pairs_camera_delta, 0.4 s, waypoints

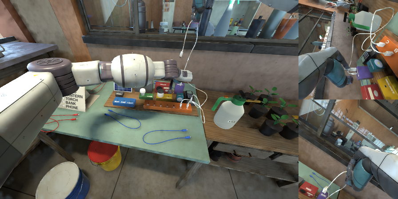R 216 -378 518, 5 52 85, 13 -85 51, 0, tips 24 46 133, 29 63 135, 9 56 79. L 206 -127 737, -2 2 100, -99 13 -2, 11, tips 22 -36 153, 24 -81 155, 9 -54 92. Base. Camera 576, 0 -75 -66

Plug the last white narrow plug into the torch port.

R: position x=+0 y=+0 z=+0 grip=+1 thumb thumb_x=+1 thumb_y=+4 thumb_z=-2 index index_x=+0 index_y=-3 index_z=-2 middle middle_x=+0 middle_y=+0 middle_z=+0 | L: position x=+1 y=+0 z=+0 grip=+1 thumb thumb_x=+0 thumb_y=+0 thumb_z=+0 index index_x=+0 index_y=+0 index_z=+0 middle middle_x=+0 middle_y=+0 middle_z=+0 | base forward=+0 left=+0 turn_left=+0.0
